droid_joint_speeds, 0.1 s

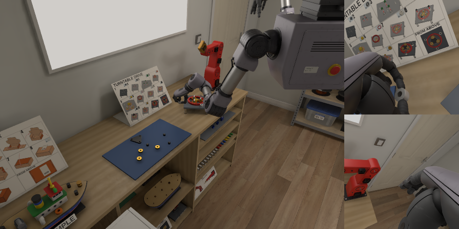R joints 78 -23 73 161 115 -173, 622 38 644, 0 0 -100, 100 0 0, 96, tips 15 -12 123, 26 105 124, 5 106 125, -16 106 122, -40 102 103. L joints 2 20 87 -17 -78 77, 433 506 113, 1 2 -100, -28 -96 -2, 8, tips 15 -30 108, 22 -61 110, 5 -45 62, -12 -42 56, -28 -40 51. Torso joints 762. Base. Camera -902 567 891, 84 -1 -54, -1 -100 0

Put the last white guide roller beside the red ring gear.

[-0.01, -0.01, 0.02, -0.01, 0.01, 0.00, 0.00, 0.000, 0.000, 0.000, 0.000, 0.000, 0.000, 0.000, 0.000, 0.000, 0.000, 0.000, 0.000, 0.000, 0.000, 0.000, 0.47, -0.49, -0.38, -0.40, 0.24, -0.45, 1.00, 0.000, 0.000, 0.000, 0.000, 0.000, 0.000, 0.000, 0.000, 0.000, 0.000, 0.000, 0.000, 0.000, 0.000, 0.000, 0.000, 0.000, 0.000, 0.00]
